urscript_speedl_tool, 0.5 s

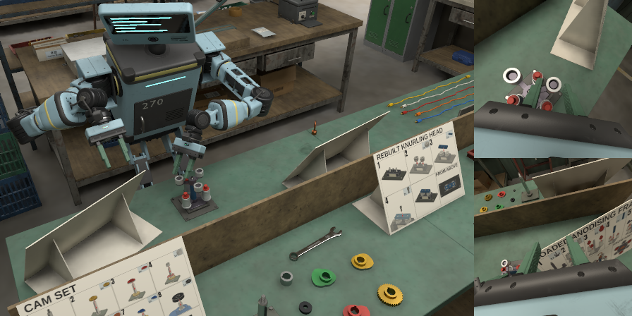R -365 794 1039, 39 70 -59, -83 0 -55, 50. L -203 983 1213, -30 76 -57, -88 0 47, 40. Base. Camera 1130, 0 60 80, 100 0 0

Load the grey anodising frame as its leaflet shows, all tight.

speedl(in_tool([0.000, 0.000, 0.000, 0.00, 0.00, 0.00]), a=5) # right
rq_move(138) # right
speedl(in_tool([-0.121, -0.077, -0.168, 0.06, -0.20, -0.20]), a=5) # left
rq_move(161) # left
set_base([0.000, 0.000, 0.000])
